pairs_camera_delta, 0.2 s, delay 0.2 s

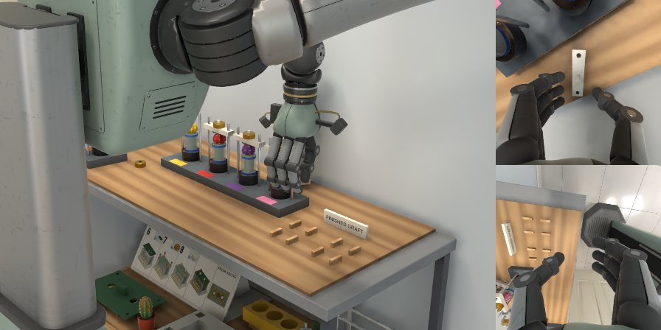R 88 25 1377, -2 94 33, -57 26 -78, 44, tips 0 -32 145, 23 29 146, 0 30 147, -23 29 146. L 122 -2 1876, 0 94 33, -17 -32 93, 44, tips 0 31 145, 23 -29 147, 0 -30 147, -23 -29 147. Base. Camera 1578, 1 -93 -36

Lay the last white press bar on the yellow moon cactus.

R: position x=+0 y=+0 z=+0 grip=+1 thumb thumb_x=+0 thumb_y=+0 thumb_z=+0 index index_x=+0 index_y=-1 index_z=+0 middle middle_x=+0 middle_y=+0 middle_z=+0 ring ring_x=+0 ring_y=+0 ring_z=+0 | L: position x=-2 y=+0 z=-1 grip=+1 thumb thumb_x=+0 thumb_y=+1 thumb_z=+0 index index_x=+0 index_y=+0 index_z=+0 middle middle_x=+0 middle_y=-1 middle_z=+0 ring ring_x=+0 ring_y=+0 ring_z=+0 | base forward=+0 left=+0 turn_left=+0.0
